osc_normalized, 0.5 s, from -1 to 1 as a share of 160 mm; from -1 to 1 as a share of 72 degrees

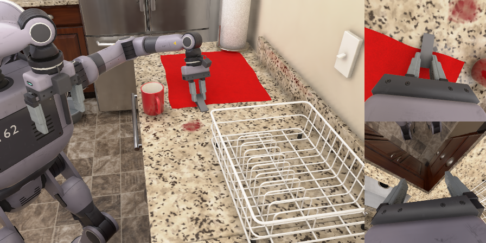R 341 7 245, 0 0 -100, 0 100 0, 94. L 361 560 23, 31 -21 -93, -58 -82 -1, 26. Camera 931 -332 678, -48 65 -59, 81 58 0

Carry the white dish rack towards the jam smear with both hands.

[0.000, 0.000, 0.000, 0.000, 0.000, 0.000, -1.00, 0.000, 0.000, 0.000, 0.000, 0.000, 0.000, -0.07]
